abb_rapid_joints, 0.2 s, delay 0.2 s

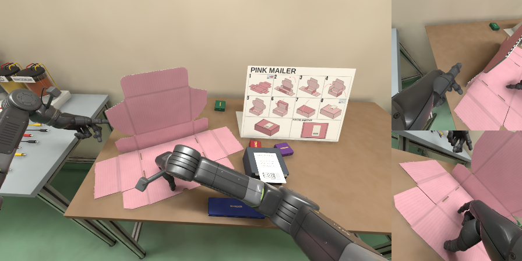R joints 46 7 -65 106 22 -87 41, 400 102 16, -1 0 -100, 83 56 -1, 53, tips 17 2 125, 15 98 125, 6 44 74, -10 41 66, -22 39 60. L joints 50 47 -21 64 83 -94 10, 509 370 87, -41 -55 -72, -90 16 40, 0, tips 65 -96 80, 23 -53 125, 5 -67 102, -9 -33 67, -22 -33 62. Torso joints 307. Base. Head 0 42. Camera 90 4 543, 72 0 -69, 0 -100 0
T_ROB_R: MoveAbsJ [46.5,6.9,-64.7,106.2,22.5,-86.7,40.6], vmax, fine, tool0;
T_ROB_R: g_MoveTo 53.4;
T_ROB_R: Set_thumb [17.3,2.3,125.0];
T_ROB_R: Set_index [14.8,98.1,124.9];
T_ROB_R: Set_middle [6.3,43.5,73.9];
T_ROB_R: Set_ring [-10.3,40.6,66.0];
T_ROB_R: Set_little [-21.7,39.0,59.8];
T_ROB_L: MoveAbsJ [50.5,47.3,-21.2,64.4,82.8,-94.4,10.3], vmax, fine, tool0;
T_ROB_L: g_MoveTo 0.0;
T_ROB_L: Set_thumb [64.5,-96.1,80.0];
T_ROB_L: Set_index [23.0,-53.2,125.5];
T_ROB_L: Set_middle [5.2,-67.1,101.9];
T_ROB_L: Set_ring [-9.2,-32.8,66.9];
T_ROB_L: Set_little [-22.2,-32.8,62.0];
Set_torso [307.0];
Set_base [0.0,0.0,0.0];
Set_head [-0.1,42.0];

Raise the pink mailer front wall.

T_ROB_R: MoveAbsJ [45.0,8.4,-65.7,106.6,20.8,-84.6,40.6], vmax, fine, tool0;
T_ROB_R: g_MoveTo 64.3;
T_ROB_R: Set_thumb [12.1,-9.7,123.4];
T_ROB_R: Set_index [14.8,97.1,125.9];
T_ROB_R: Set_middle [6.3,43.5,74.0];
T_ROB_R: Set_ring [-10.3,40.6,66.2];
T_ROB_R: Set_little [-21.1,39.1,59.1];
T_ROB_L: MoveAbsJ [36.7,56.1,-13.8,87.0,86.4,-88.3,6.3], vmax, fine, tool0;
T_ROB_L: Set_thumb [63.8,-96.2,79.9];
T_ROB_L: Set_index [22.8,-53.0,125.1];
T_ROB_L: Set_middle [4.5,-67.8,101.9];
T_ROB_L: Set_ring [-9.2,-32.8,66.8];
Set_base [-0.2,-0.3,0.0];
